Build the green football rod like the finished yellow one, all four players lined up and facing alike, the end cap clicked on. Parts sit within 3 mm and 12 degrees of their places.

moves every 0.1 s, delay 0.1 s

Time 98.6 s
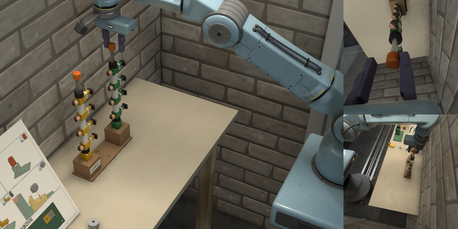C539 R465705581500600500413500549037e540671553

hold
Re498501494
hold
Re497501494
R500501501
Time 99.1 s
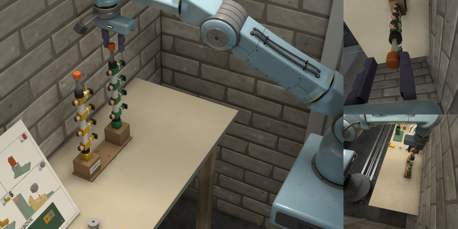C539 R465705581500600500413500549037e539672552

Re497502494
R500500500500500500536
R499493499
R500484501
R502480502
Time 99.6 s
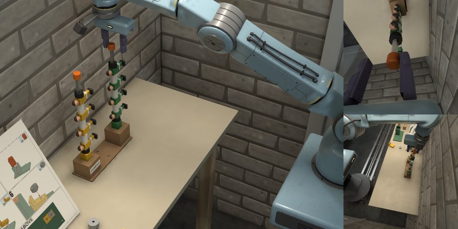C539 R465704580500600500413500549050e538673550

R509478502
R517478504
R522482503
R523492503
R523497503
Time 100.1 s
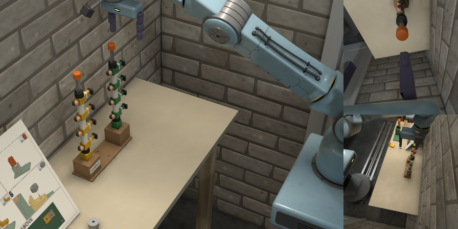C539 R471693582500600500413500549072e542666550

R524496503
R523496503
R524497503
R521497503
R512498502
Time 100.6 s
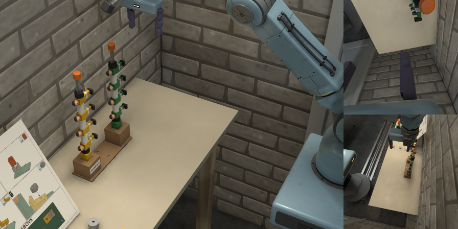C539 R485692584500600500413500549072e554649543

R503500500
hold
hold
hold
hold
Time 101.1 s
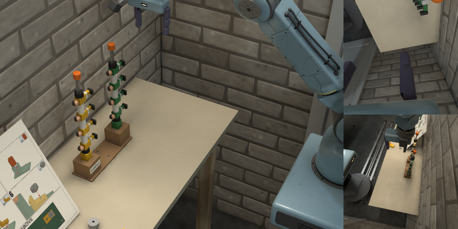C539 R488691584500600499413500549072e557647542

hold
hold
hold
hold
hold
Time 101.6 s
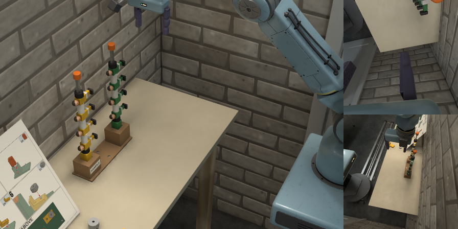C539 R488691584500600499413500549072e557647542

done
